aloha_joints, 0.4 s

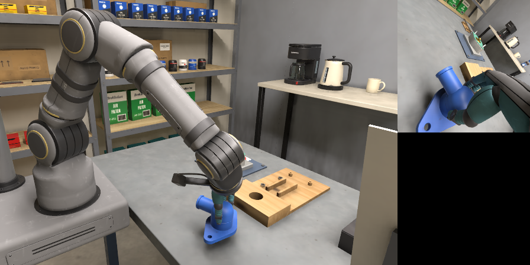R joints 64 25 0 106 42 63 -124, 314 -286 890, 1 0 -100, 82 57 0, 41, tips 14 16 105, 17 71 107, 2 68 106. Torso joints 513. Base. Camera -43 -661 1266, 57 75 -34, 80 -60 2
[1.120, 0.434, 0.004, 1.855, 0.734, 1.098, -2.158, 0.51, 0.014, 0.016, 0.105, 0.017, 0.071, 0.107, 0.002, 0.068, 0.106, 0.513, 0.000, 0.000, 0.000]

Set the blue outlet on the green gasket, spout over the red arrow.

[1.043, 0.306, 0.023, 1.941, 0.790, 0.987, -1.959, 0.33, 0.013, 0.050, 0.092, 0.017, 0.055, 0.105, 0.004, 0.046, 0.099, 0.513, 0.000, 0.000, 0.000]
